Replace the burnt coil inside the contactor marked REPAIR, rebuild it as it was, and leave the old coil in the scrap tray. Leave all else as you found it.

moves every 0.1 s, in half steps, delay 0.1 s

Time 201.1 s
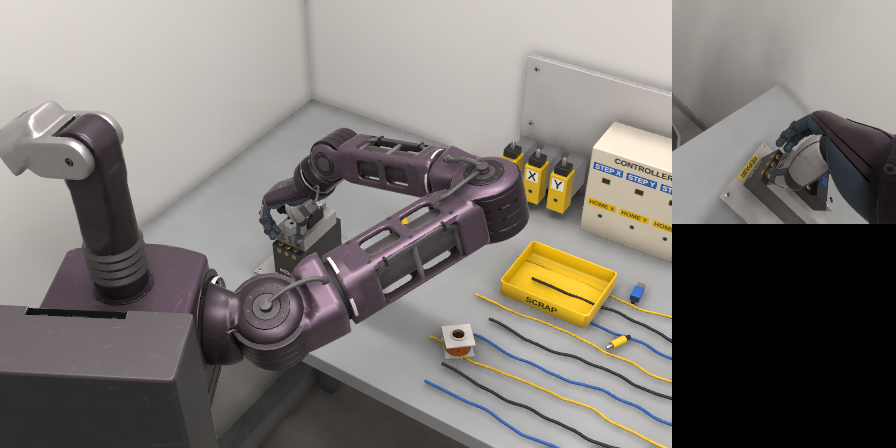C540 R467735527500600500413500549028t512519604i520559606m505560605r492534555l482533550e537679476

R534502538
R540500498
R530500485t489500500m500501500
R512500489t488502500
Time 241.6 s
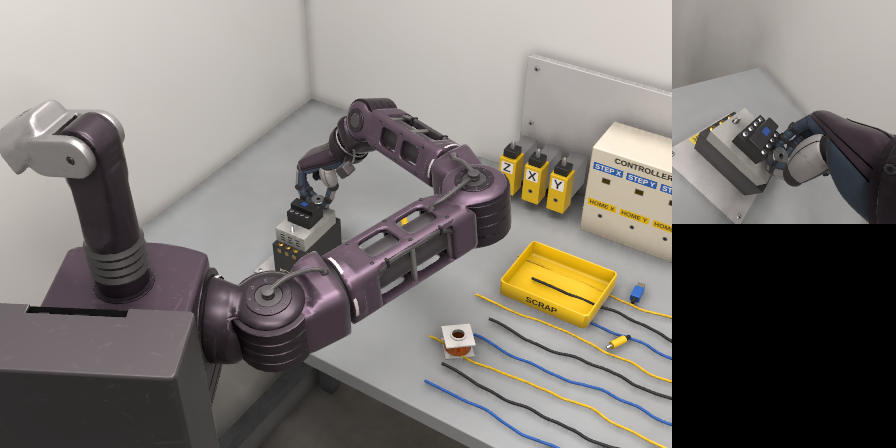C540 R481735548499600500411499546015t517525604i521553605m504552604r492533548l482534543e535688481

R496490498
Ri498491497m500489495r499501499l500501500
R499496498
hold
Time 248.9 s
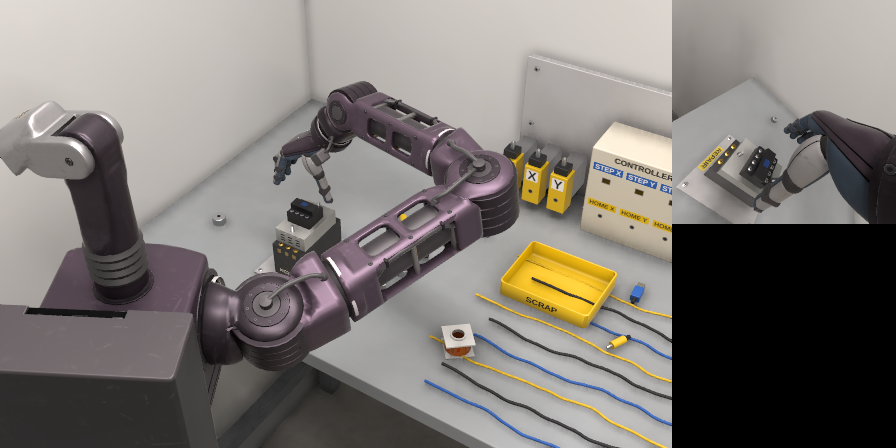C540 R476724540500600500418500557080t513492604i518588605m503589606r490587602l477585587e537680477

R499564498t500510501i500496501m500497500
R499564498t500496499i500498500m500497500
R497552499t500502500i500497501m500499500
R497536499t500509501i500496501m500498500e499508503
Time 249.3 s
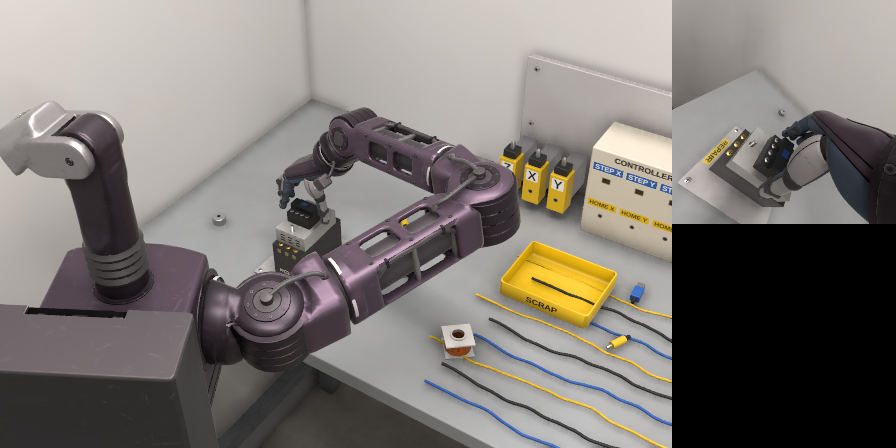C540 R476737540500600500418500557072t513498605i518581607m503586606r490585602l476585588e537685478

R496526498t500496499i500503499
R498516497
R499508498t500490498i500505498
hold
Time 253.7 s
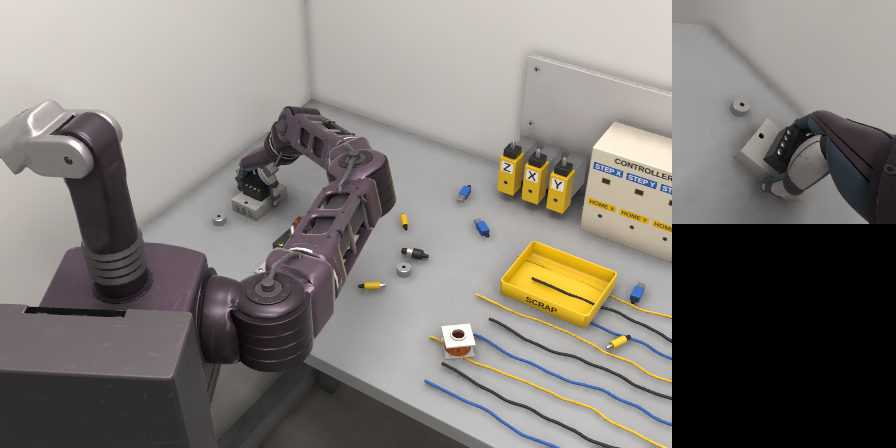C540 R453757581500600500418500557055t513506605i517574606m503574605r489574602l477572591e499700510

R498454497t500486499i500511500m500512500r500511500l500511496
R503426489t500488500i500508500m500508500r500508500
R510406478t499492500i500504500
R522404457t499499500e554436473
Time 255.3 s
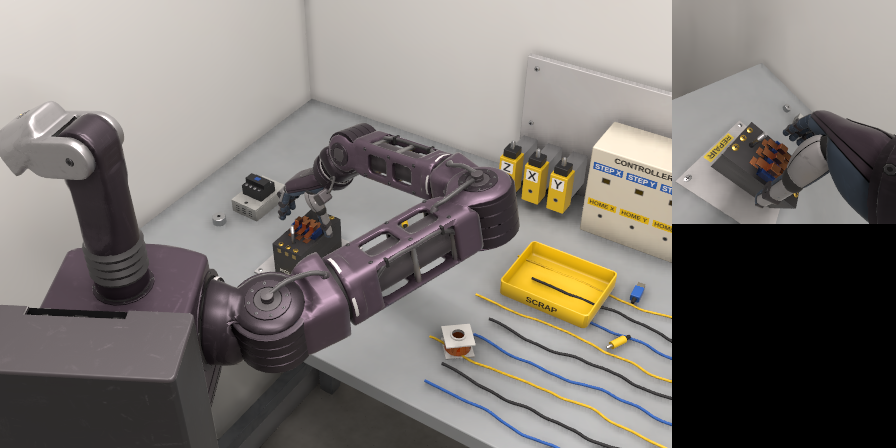C540 R476743540500600500418500557078t512494604i517584606m503585605r489585603l477585587e537687478

R497528499
R497516499
hold
hold
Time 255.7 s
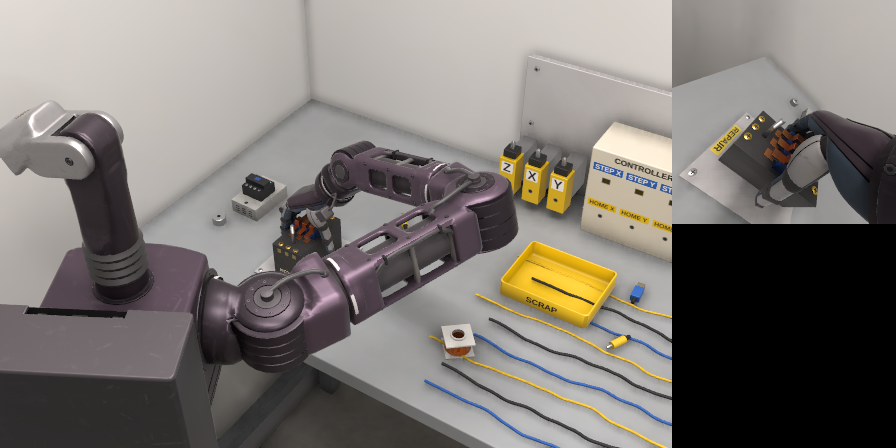C540 R476749540500600500418500557078t512494604i517584606m503585605r489585603l477585587e537689479

R499498498
hold
Rt500505500i500495500m500495500r500496500l500499501
hold
Rt500505500m500495500r500496500l500498501
Rt500504500i500497500m500495500r500496500l500496502
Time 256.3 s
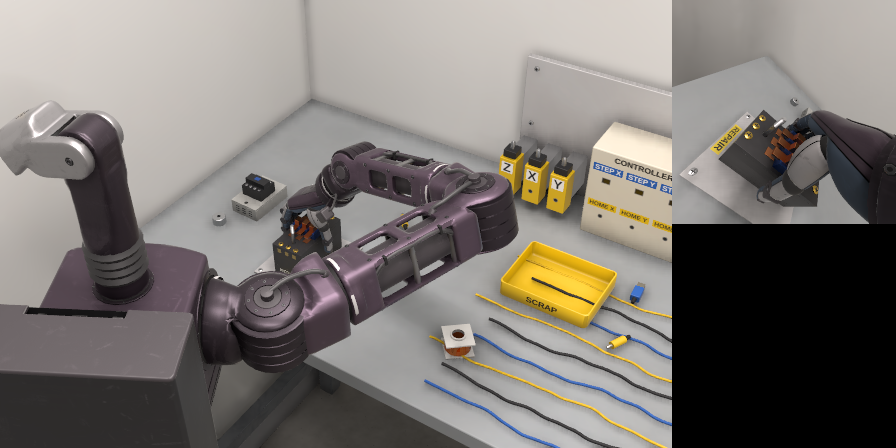C540 R476749540500600500418500557069t513498605i517580606m503580605r489581602l477584588e537689479

Rt500505500i500496500m500495500r500496500l500496502
Rt500505500m500495500r500496500l500495502
Rt500505500i500496500m500495500r500496500l500496502
Rt500505500i500496500m500495500r500496500l500496501
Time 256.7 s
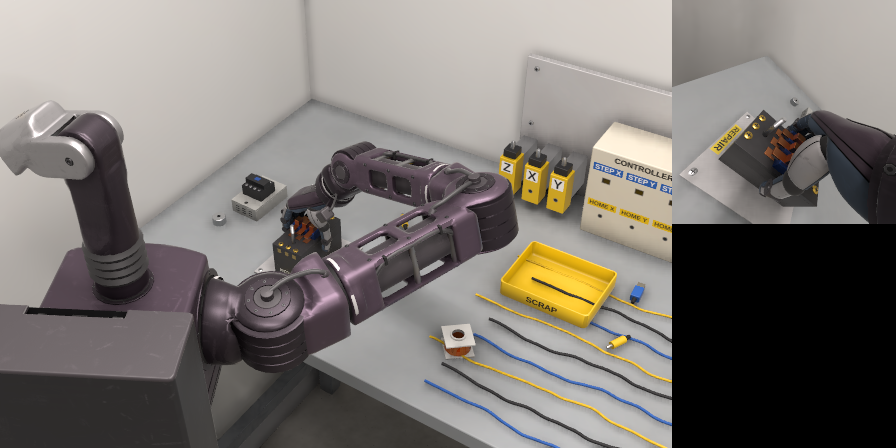C540 R476749540500600500418500557059t513504605i517576606m503575605r489577602l477578591e537689479

Rt500504500i500496500m500499500r500496500l500493501
Rt500499500i500496500m500501500r500496500l500495500
Rt500505500i500499500m500499500r500495500l499502500
Rt500516499i500495500m500496499
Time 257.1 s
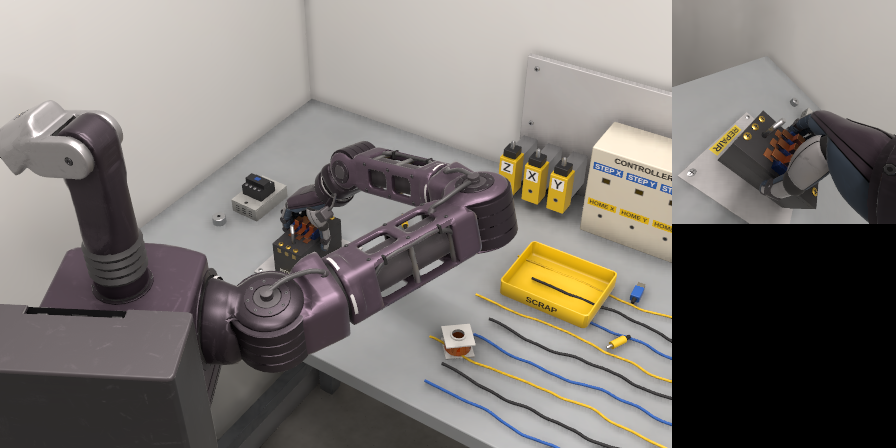C540 R476749541500600500418500557056t513504604i517572606m503574605r489572602l478573592e537689479

Rt501525497i500492499m500493499r500498500
Rt501525497i500490499r500497500l500501500
R497494499i500488499m500492499l500499500
R497482499i500487499
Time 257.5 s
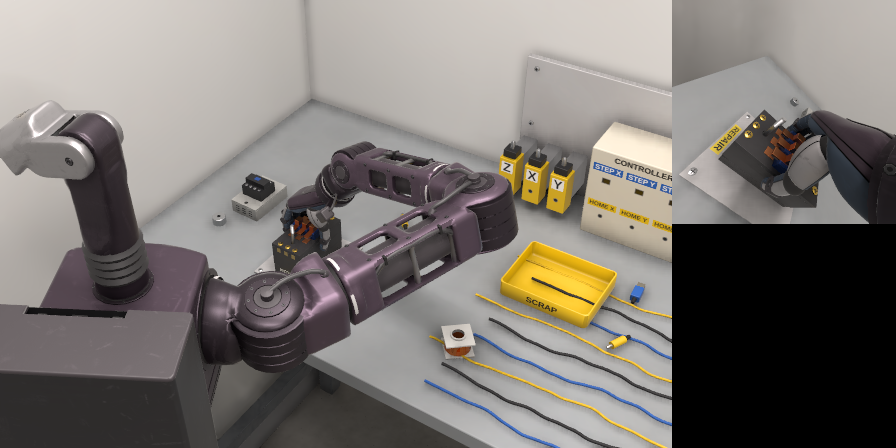C540 R476749540500600500418500557053t513507604i517573605m503573605r489572603l477575592e537689479

R497468499
R499454498t500524496l500499500
R499434498
R497412499
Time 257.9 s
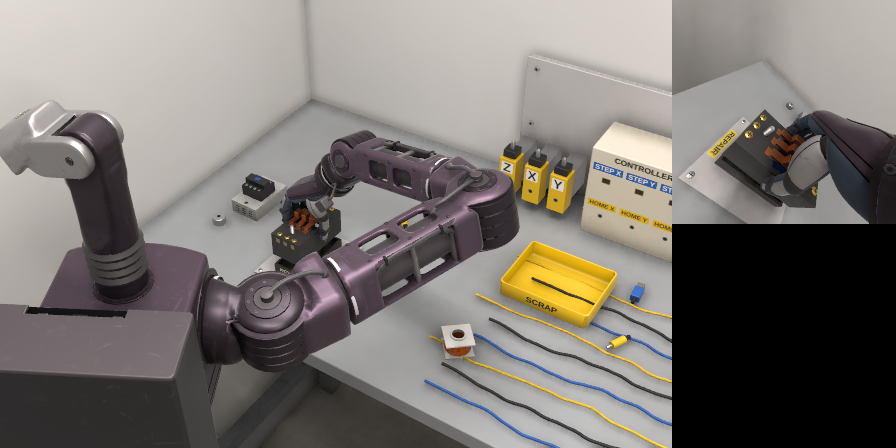C540 R476741540500600500418500557053t513507604i517572605m503572605r489572603l477573592e537686478

R497394499e496456493
R496386498
R474404503
R438440513
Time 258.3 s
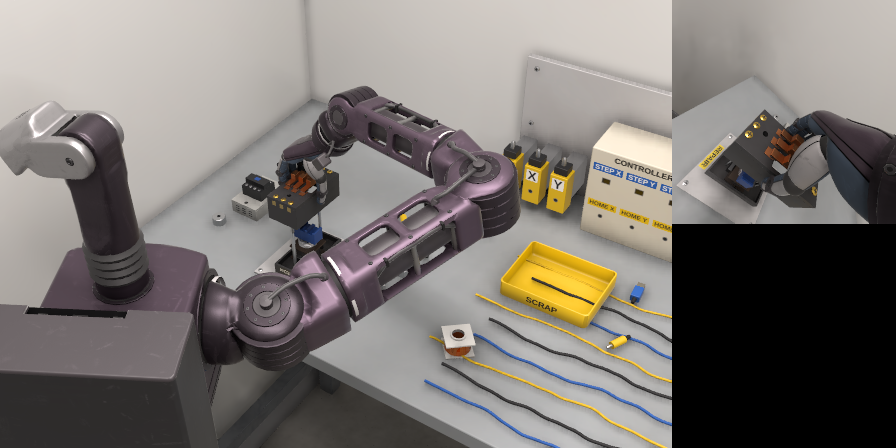C540 R476722540500600500418500557053t513507604i517572605m503572605r489572603l477573592e537680477

R409480522
R397514525e442480563
R404542521e443492561
R418566517e447510556
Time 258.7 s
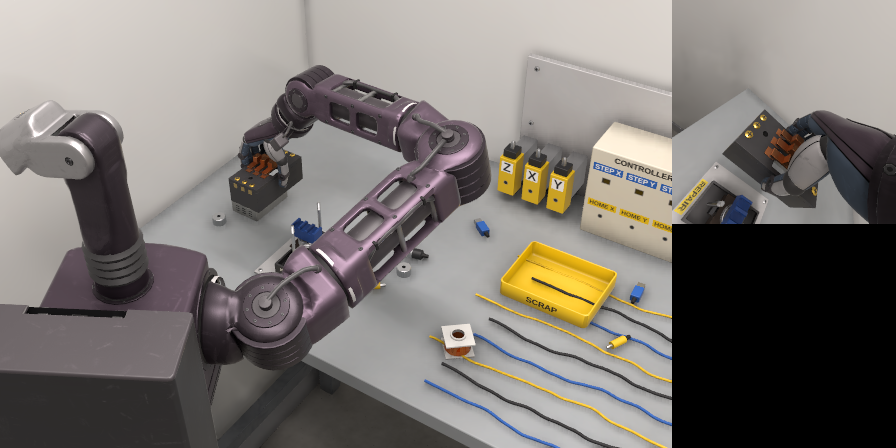C540 R457721546500600499418501557053t513507604i517572605m503572605r489572603l477573592e526674489

R438586513e460528546
R461600509e472536535
R480604502
R492598498
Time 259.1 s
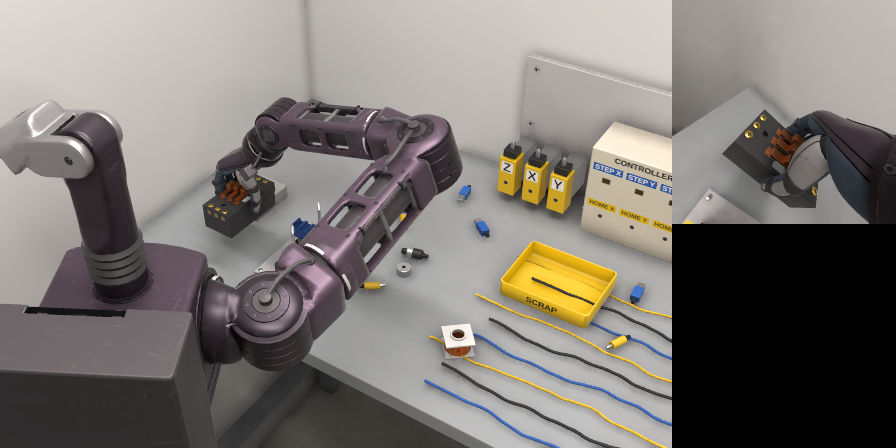C540 R448737548500600499418500557053t513507604i517572605m503572605r489572603l477573592e520678496

R498580497
R499556498
R499536498
R499524498
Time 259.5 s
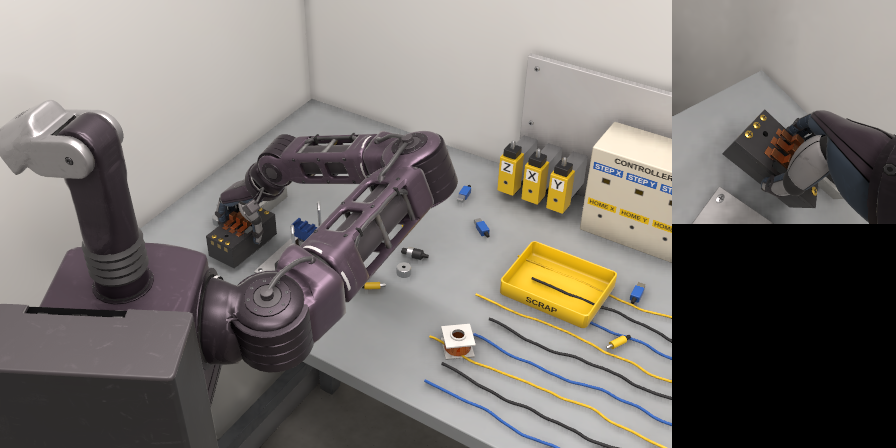C540 R448752548500600500418500557053t513507604i517572605m503572605r489572603l477573592e519686499

R499516498
hold
hold
Rt499518498i500491500m501494500r501497500
Rt500506500i500497500m500498500r500499500
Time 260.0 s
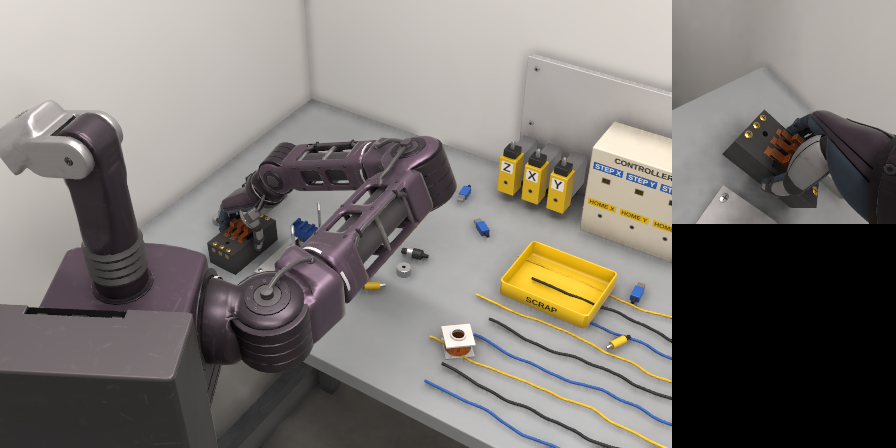C540 R448755548500600500418500557054t513506604i517573605m503573605r489573603l477573592e518688499

R499498498t500499500i500501500m500501500r500501500l500501500
R499494498t500497500i500503500m500503500r500503500l500503499
R497476499t500495500i500505500m500505500r500505500l500505499
R499454498t500491500i500508500m500508500r500508500l500506498e501470495
R502426496t500494500i500504500m500504500r500505500
R510404494t500498500l499502499
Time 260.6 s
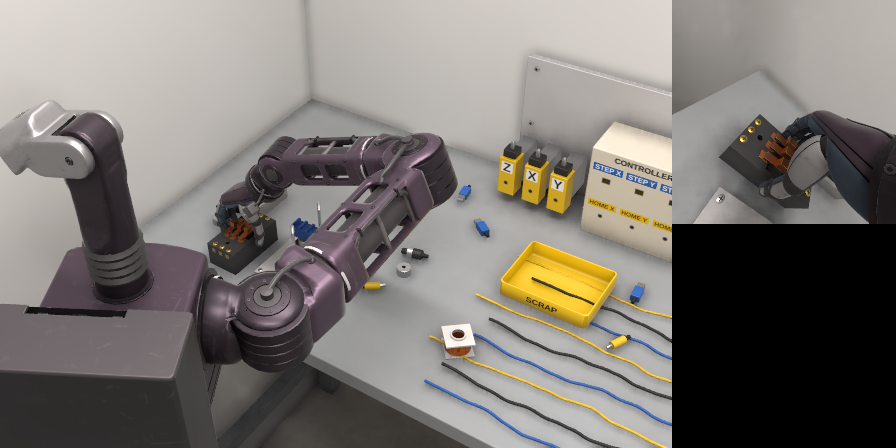C540 R448751548500600500418500557065t513501605i517578605m503578605r489578603l477579590e519686499

R536406486
R563420482
R589454474
R600486473e566508430
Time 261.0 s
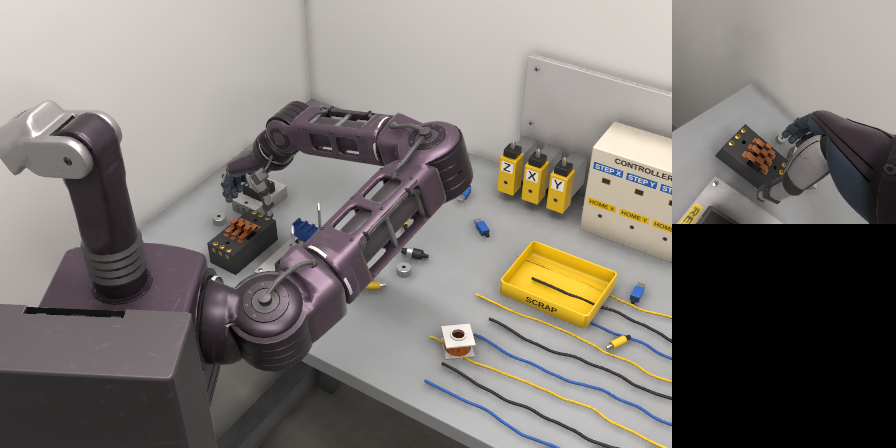C540 R457732545500600500418500557068t513499605i517580605m503580605r489580603l477580589e528679488

R591524473
R571548480
R543554487
R522550494
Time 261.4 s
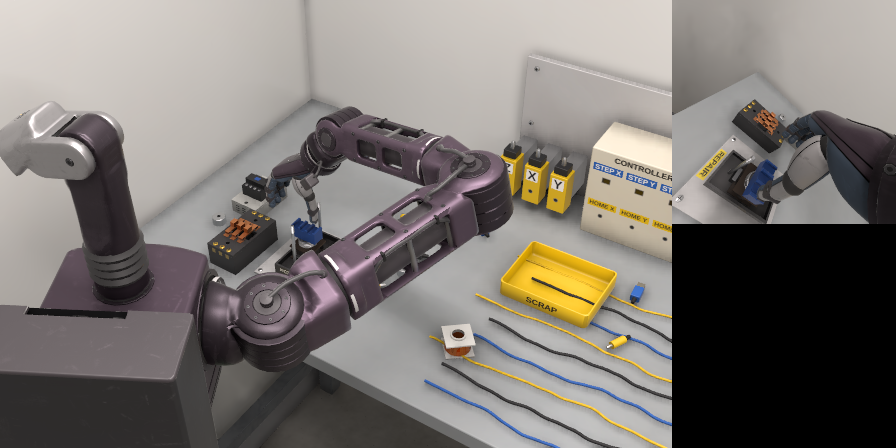C540 R474737540500600500418500557068t513499605i517580605m503580605r489580603l476581589e537684478

R507538496
R502526499
R499514498
R497504499
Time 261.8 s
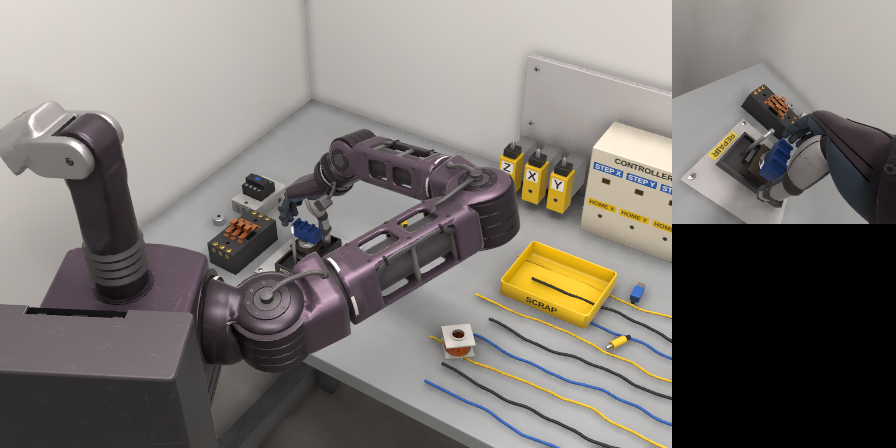C540 R476744540500600500418500557068t513499605i517580605m503580605r489580603l476581589e537687478

hold
hold
Rt500512500i500488500m500488500r500489500l500488502
hold
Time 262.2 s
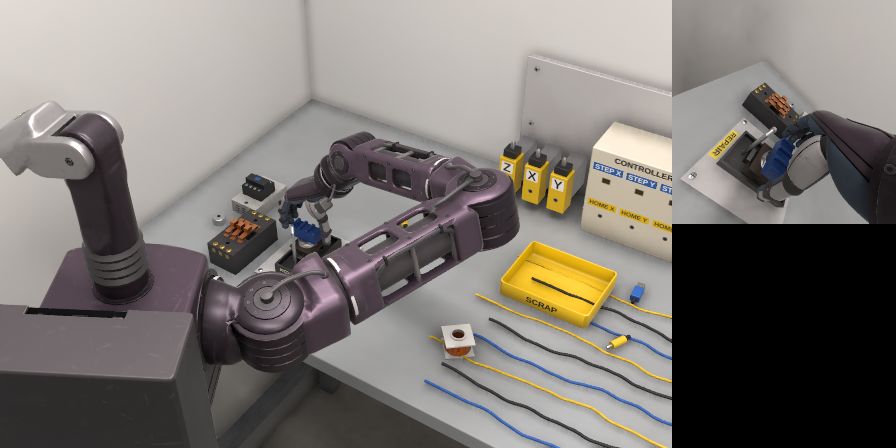C540 R476744540500600500418500557064t513501605i517577605m503577605r489578603l476578590e537687478

Rt500511500i500488500m500488500r500490499l500490502
Rt500508500i500495500m500495500l500494501
Rt500499500i500498500m500498500r500494500l500495500
Rt500505500i500498500r500494500
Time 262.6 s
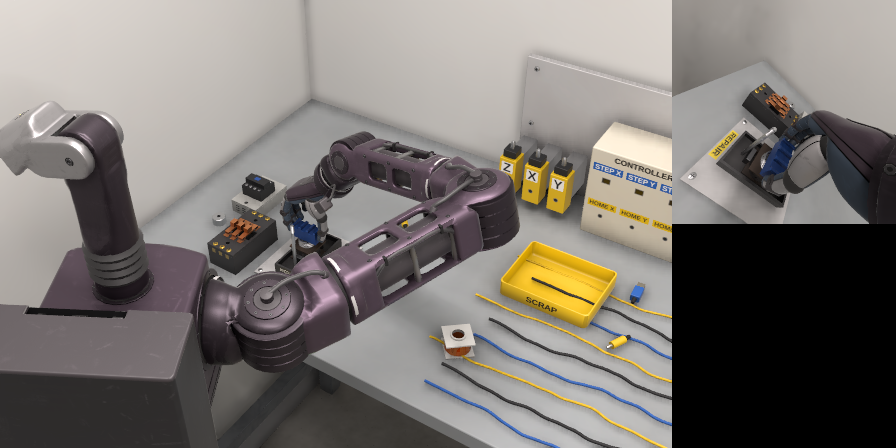C540 R476744540500600500418500557046t513509605i517567605m503568606r489567602l477566592e537687478

Rt500511498i500495499m500498499
Rt500516498i500493499m500497499
R497492499m500496499
R497480499t501515498i500490499m500493499r500498500l500498500
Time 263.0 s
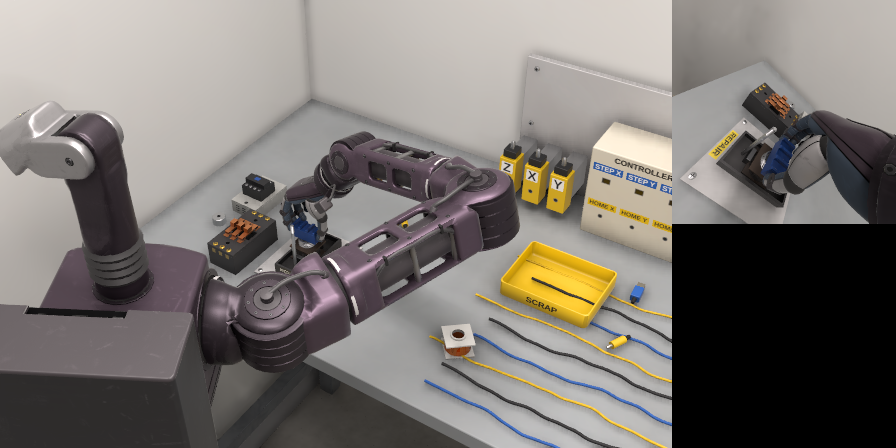C540 R476744540500600500418500557044t513512604i518568605m503568605r489563602l477564591e537687478

R497456499
R499430498r500498500e503472489
R507416505e499466491
R523416519e497470495
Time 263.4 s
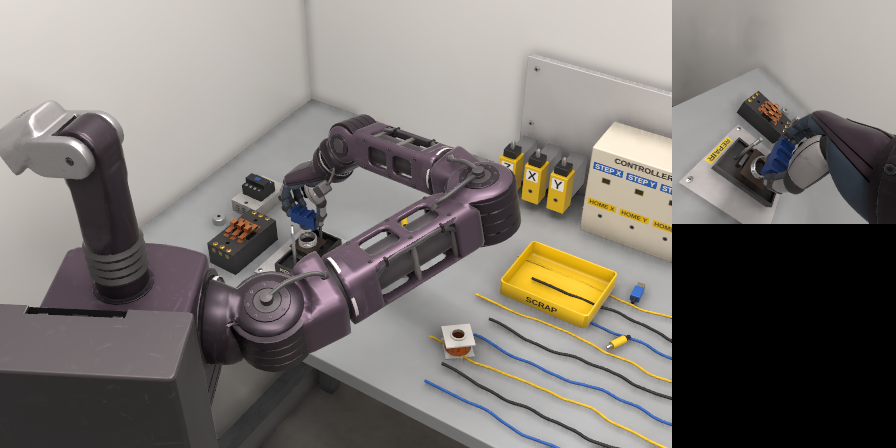C540 R476735540500600500418500557043t513511604i518567605m503567605r489561602l477562591e537684477

R543440538
R561476555
R568514562
R567544561
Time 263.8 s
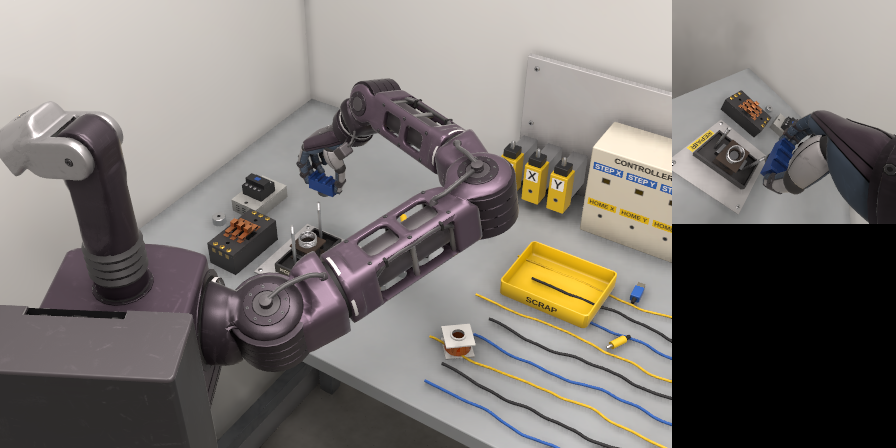C540 R486725548500600500418500557043t513511604i518567605m503567605r489560602l477562591e537681478

R556568549
R542586536
R526592522e493540516
R513586511e494532510
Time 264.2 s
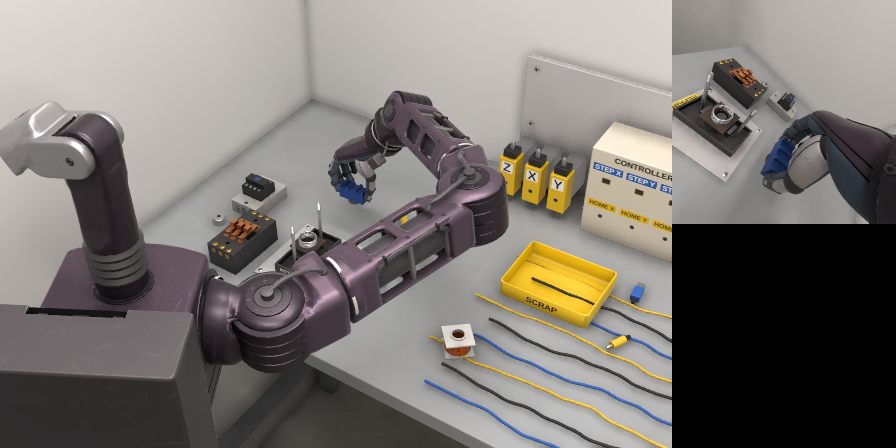C540 R497740557499600500418500557043t513511604i518567605m503567605r489560602l477562591e535689482

R504574502
R499554498
R499536498
R499522498
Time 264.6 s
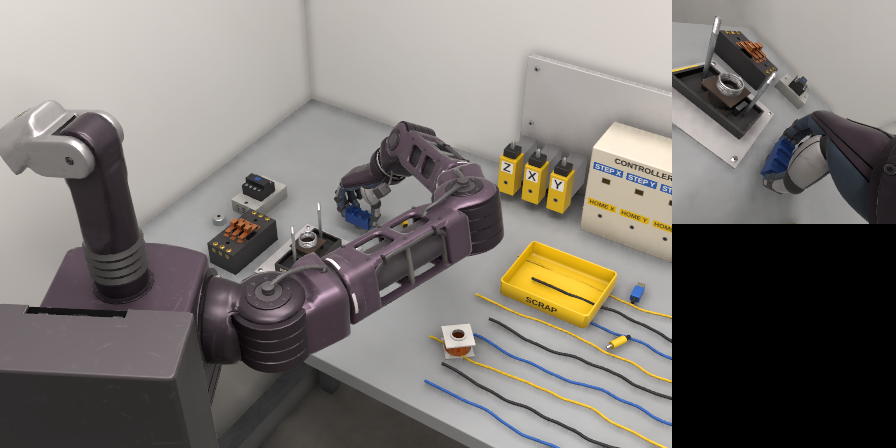C540 R498753558500600500418500557043t513511605i518567605m503567605r489560602l477562591e534695484

R499514498
hold
R496500498
hold
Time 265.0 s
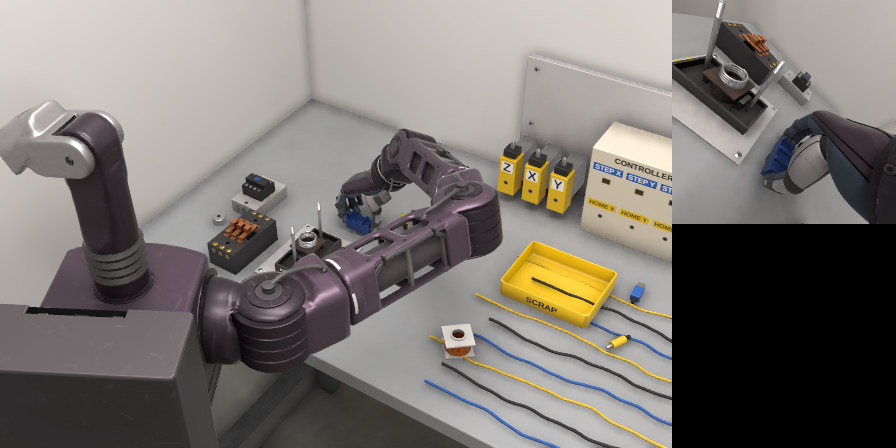C540 R498756558500600500418500557043t513511605i518567605m503567605r489560602l477562591e534696485

hold
R499498498t501511498i500493499m500495499
Rt500504500i500498500m500498500
R499496498t500499500i500501500m500501500r500501500l500501500
R497492499t500497500i500503500m500503500r500504500l500504500
